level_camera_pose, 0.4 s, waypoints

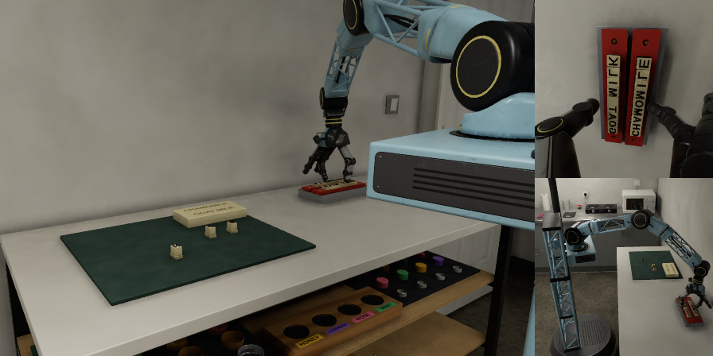R 252 319 1521, 7 99 -8, -61 11 78, 82, tips 0 -54 176, 30 125 156, 0 51 179, -30 125 157. Base. Camera 395, 0 21 98, 100 -2 0
R563580630507599492439511578082t500500500i500500500m500500500r500500500 B500500500

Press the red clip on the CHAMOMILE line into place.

R563587630507599492438511578082
